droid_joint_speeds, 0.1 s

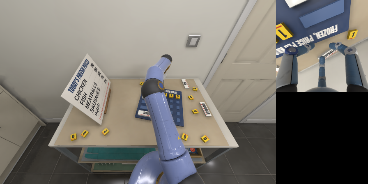R joints -24 62 -57 61 60 68 -57, 723 3 76, 26 7 -96, 84 47 26, 47, tips 0 -32 147, 27 16 147, -27 16 147. Torso joints 505. Base. Camera 21 152 681, 70 1 -71, 1 -100 0

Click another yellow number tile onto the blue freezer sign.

[-0.05, 0.55, -0.22, -1.13, -0.40, 0.00, 0.74, 0.67, 0.000, 0.000, 0.000, 0.000, 0.000, 0.000, 0.000, 0.000, 0.000, 0.001, 0.000, 0.000, 0.00]
